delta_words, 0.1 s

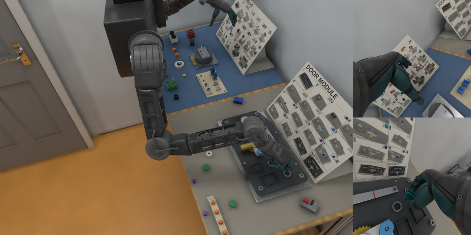R 324 1009 573, 10 99 2, 84 -7 -53, 28, tips 15 27 124, 24 69 125, 6 69 125, -10 42 56. L 172 843 1312, 0 100 -1, -100 0 9, 96, tips 15 12 123, 21 -106 124, 4 -106 125, -13 -107 122. Base. Camera 1097, -6 77 64, 100 8 0

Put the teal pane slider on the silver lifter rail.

R right 3 away 22 tipnear 1 ccw 9 tipright 1 close 15t502520494i499491498m500490497r500499500 L right 0 B500500500
